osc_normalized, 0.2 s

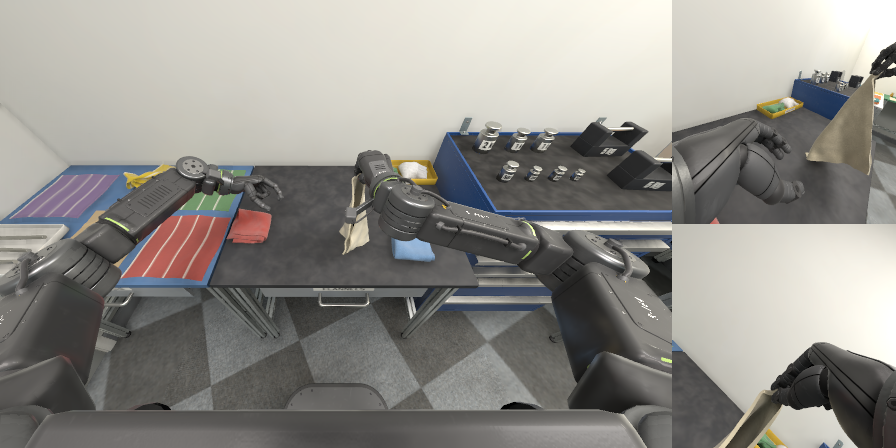R 552 -55 1124, 65 14 -74, 73 16 67, 0, tips 12 33 105, 19 41 105, 7 44 107, -9 36 47, -19 35 43. L 584 177 1002, -38 -67 -64, -87 50 0, 37, tips 13 -15 104, 20 -64 106, 5 -64 105, -8 -34 55, -18 -33 50. Base. Head 0 50. Camera 131 1 1448, 64 0 -77, 0 -100 0

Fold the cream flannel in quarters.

[0.000, 0.000, 0.000, 0.000, 0.000, 0.000, 1.00, 0.000, 0.000, 0.000, 0.000, 0.000, 0.000, 0.000, 0.000, 0.000, 0.000, 0.000, 0.000, 0.000, 0.000, 0.000, 0.000, 0.000, 0.000, 0.000, 0.000, 0.000, 0.09, 0.000, 0.000, 0.000, 0.000, 0.000, 0.000, 0.000, 0.000, 0.000, 0.000, 0.000, 0.000, 0.000, 0.000, 0.000, 0.000, 0.000, 0.000, 0.000, 0.000]
